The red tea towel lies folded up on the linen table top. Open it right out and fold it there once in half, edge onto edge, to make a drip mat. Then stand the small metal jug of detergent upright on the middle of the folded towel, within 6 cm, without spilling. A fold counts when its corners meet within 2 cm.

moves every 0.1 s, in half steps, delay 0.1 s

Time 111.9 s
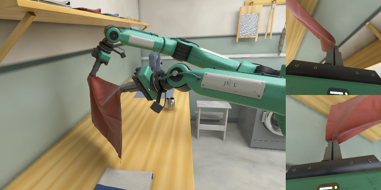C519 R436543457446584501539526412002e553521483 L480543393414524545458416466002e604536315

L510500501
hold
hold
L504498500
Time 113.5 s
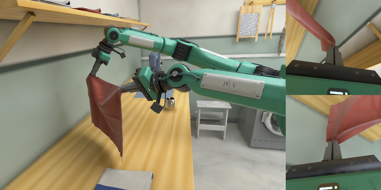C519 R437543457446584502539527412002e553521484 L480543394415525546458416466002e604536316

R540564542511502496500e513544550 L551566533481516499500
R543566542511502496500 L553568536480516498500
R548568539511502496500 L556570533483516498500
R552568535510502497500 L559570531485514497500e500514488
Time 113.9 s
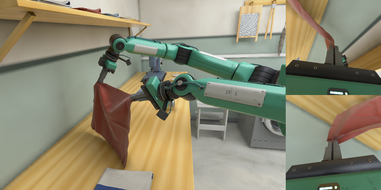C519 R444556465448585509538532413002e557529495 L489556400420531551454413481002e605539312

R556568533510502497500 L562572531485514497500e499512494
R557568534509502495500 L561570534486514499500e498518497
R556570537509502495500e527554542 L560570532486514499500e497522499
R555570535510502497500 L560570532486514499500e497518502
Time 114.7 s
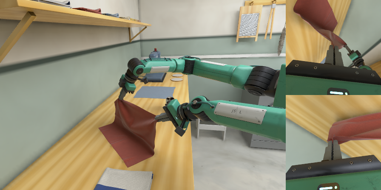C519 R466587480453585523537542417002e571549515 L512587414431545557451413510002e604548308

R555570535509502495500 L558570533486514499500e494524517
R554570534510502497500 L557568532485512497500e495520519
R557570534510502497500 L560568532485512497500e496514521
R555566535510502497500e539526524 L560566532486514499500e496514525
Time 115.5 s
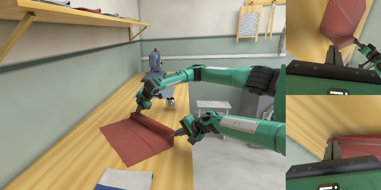C519 R488615494458584535537551422002e589564527 L535615428444558559454419536002e602556314

R546538529508502498500 L544536521488510500500e497510523
R543536526507502496500 L541534520487510498500e499524514
R528520516505500497500 L528518512e498520513
Re501496502 L511506503497504499500e501506509
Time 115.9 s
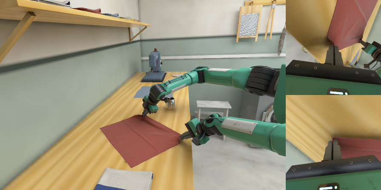C519 R497624500460583539537554424002e596568530 L543623432448564557456423546002e602559318

Le499498505
Re491492496
hold
hold
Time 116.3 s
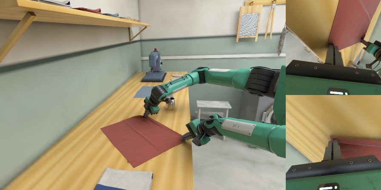C519 R499625501461583540538554425002e597569530 L544625433450565557457424548002e602560318

hold
L503496498
R500496500501500502516 L503496498500500500510
R497492506 L503492501500500500509
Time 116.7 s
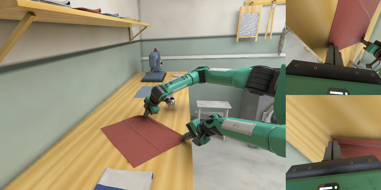C519 R499625501461583540538554425002e597568530 L544625433449565557457424548002e602560319

R495490512500500500526 L499490503501500502517e499508503
R495490515500500500500e497498499 L497490506e500512507
R495488515 L499492503e500506504
R492474514 L509484488
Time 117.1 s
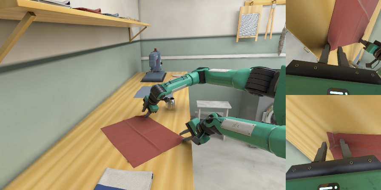C519 R497623504461583540538555425036e598569531 L543623434449564557457423548022e602561319

R495468515500498500500 L522484474500498500500
R495468512500488496500e503508501 L528480472502496496500
R496474509501476490500e505510501 L530480480507492492500
R502484508502462483500e511512503 L523484491514484480503
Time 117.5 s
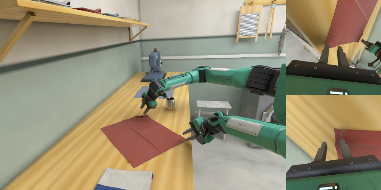C519 R496618506460584538543553427036e599568531 L547620429449564557455424546022e603560314

R507492508500450479500 L514488504522474471505
R508496507500446477500 L507492505524468465500
R509496508500444477500 L505492504526468464500
R507494508500444477500 L501492502527468463500
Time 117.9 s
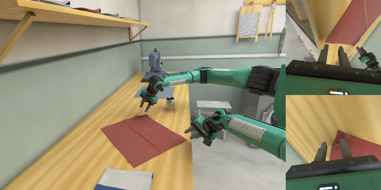C519 R496617508463590524574544449036e602570532 L550618430452566558432430523027e604565311

R505494509500444477500e495498499 L501492502526468464504
R501494506500444477500e483498494 L502490503527468466500
R500494507500444477500 L500492504527468466500
R499494503502442476500 L499492503526470464500
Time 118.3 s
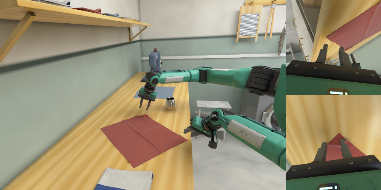C519 R496616510472596510594529484036e601570532 L550617430455566560414449492031e605574310

R500496500502442476500 L501492502526470464504
R501496497500444477500 L501492502527468466500e506532506
R501496495500444477500 L500492504527468466503e507534508
R501496495500444477500 L500492504526468464500
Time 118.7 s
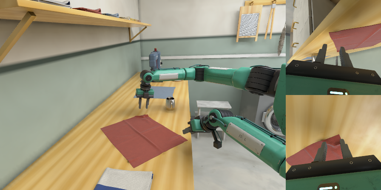C519 R496616510487599502596512525036e595566530 L549616431458566563410477464038e607582310

R503496494501448478500 L501494502525470467500
R504496495501468486500 L503496501516482479500
R503496498500488496500
R504496500
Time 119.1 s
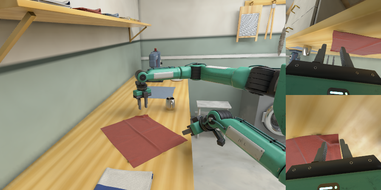C519 R496616509500600500585500553036e588562527 L549615432460565565415501447038e609589311

hold
hold
hold
L501496497
R502496499 L500494496
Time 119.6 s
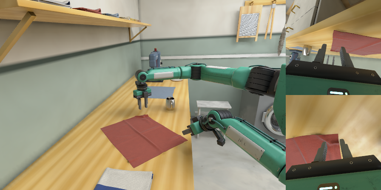C519 R496615509500600500585500553036e588562527 L549615432460565565415500448038e609589311

hold
hold
hold
R508518498501500502503 L499518505
R511538496 L493536511499498503500
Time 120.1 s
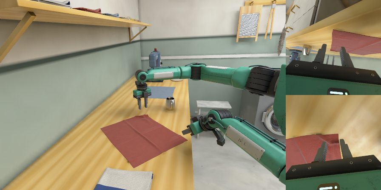C519 R496615509500600500585500553036e588562527 L548614431460565565415500448038e609589311

R511548496499500503500 L489544513
R511544496 L489540513499500503500
R510528497 L494524506
L500506500
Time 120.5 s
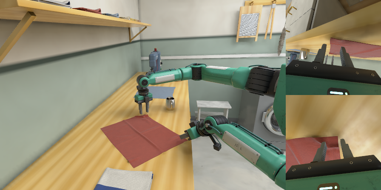C519 R498625508499600500585501553039e590562528 L546623434459564565415499447038e609593315

L503498498
hold
hold
L503498501
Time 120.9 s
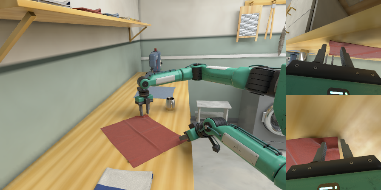C519 R498626508499600500585501553039e590562528 L545624434459564565415499447038e609593315

R503496501 L503498501
L503498501
R503496501
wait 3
R503500501 L503500501
R504504500 L503504501
R503506498 L503506501
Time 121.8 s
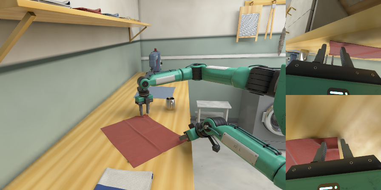C519 R498626509499600500585501553039e590562528 L545624434459564565415499447038e609593315

R502504499 L503506498
R502504499 L503506498
R504504500 L503506498
R504504500 L502504499
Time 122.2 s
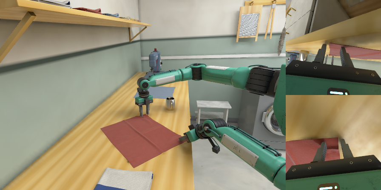C519 R498628509499600500585501553039e590562528 L546626434459564565415499447038e610594316

R502496499 L502498499
R502494499
hold
hold
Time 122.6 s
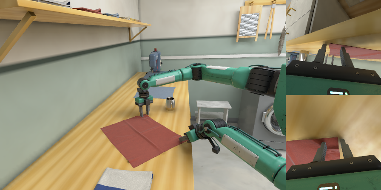C519 R498628508499600500585502553039e590562527 L545626434459564565415498447038e610595316

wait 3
R502498499
R502500499
R503502498
R504504500
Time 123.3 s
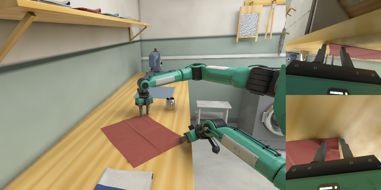C519 R498628508498600500585502553039e590562527 L545626434459564565415498447038e610595316

R503496501
hold
hold
R503498498
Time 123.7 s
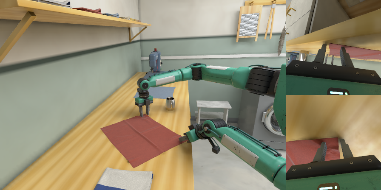C519 R498628509498600500585502553039e590562527 L545626434459564565415499447038e610595316

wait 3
R503498501
L502500499
R501500497 L499500498
R497500495500500500491 L497500495500500500491
R493498492 L493500492
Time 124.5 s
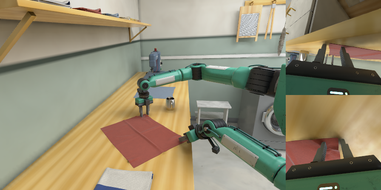C519 R498629508498600500585502553036e589562527 L545626434459564565415498447038e610595316

R493500495500500500490 L492500493500500500491
R494500494 L493500495
R495500496500500500492 L496500498500500500491
L498500497
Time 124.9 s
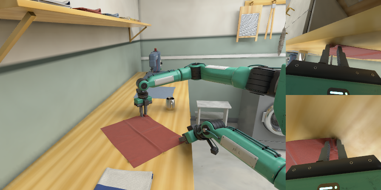C519 R496628507498600499585502553012e588561526 L543626433459564565415498447012e610594315

R499500498
L499500498
hold
hold
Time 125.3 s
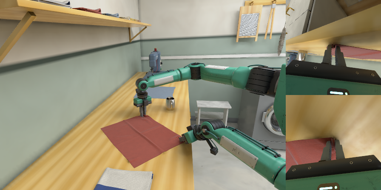C519 R495628507499600499585502553012e587561526 L543626433459564565415499447011e610594315

hold
R502500499500500500497 L502500499500500500497
R502498499
hold
hold
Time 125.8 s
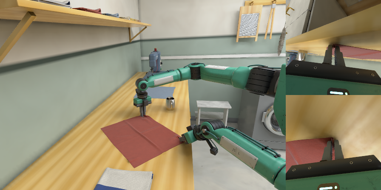C519 R495628507499600499585501553008e586561526 L543626433459564565415499447008e610594315

R502498499500500500497 L502498499498500501497
hold
R502498499500500500504 L503498501500500500500
hold
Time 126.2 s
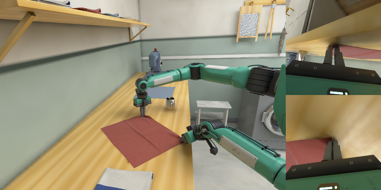C519 R495628507499600499585501553003e586561526 L543626432459564564415498447006e610594315

R502496499498500501495
hold
hold
R504496500
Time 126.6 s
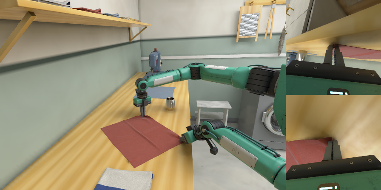C519 R495628507499600499585502553002e587561526 L543626433459564565415499447006e610594315

R504486500 L504486500
R504470500 L504470500
R503456498 L502456499
R502452499 L502454499
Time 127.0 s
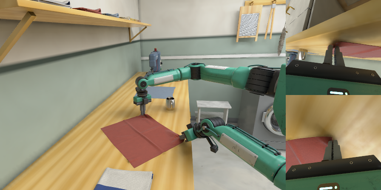C519 R495625507498600499585502553002e587561526 L543622433459564565415499447006e609593315

R502462499 L503464501
L504480500
hold
L502498499
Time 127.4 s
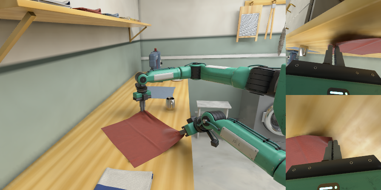C519 R495619507499600499585502553002e587561526 L543616433459564565415499447006e608589315

hold
R504496500
hold
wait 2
R500468500 L502468499500498500500
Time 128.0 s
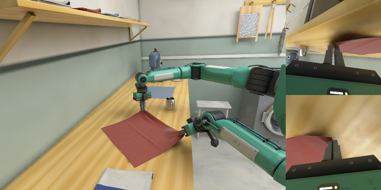C519 R495619507499600499585502553002e588561526 L543617433459564565415499447006e608589315

R499438503502500499500 L501440497503496501500
R499424503 L502424496503496501500e489462497
R501426502 L501428495503496501500e488460500
R499426503 L501426497503496501500
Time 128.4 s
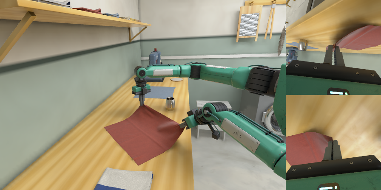C519 R494607507499600499585501553002e587560526 L542605432457563564416499445006e607585314

R500426504 L502428499503494501500
R500428504501500497500 L501428497
R499432503 L501432497501496502500
R500456500 L502456499
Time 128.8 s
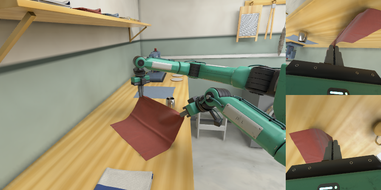C519 R494592508500600499585500553002e584558525 L542590432455562564418500442003e605577314

R502482499
hold
L503498498
L503498498
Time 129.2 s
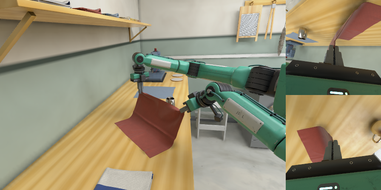C519 R493588508500600500585500553002e582557524 L542586432454562564419500442003e604574314

hold
L503498498
R506498499
L503498498
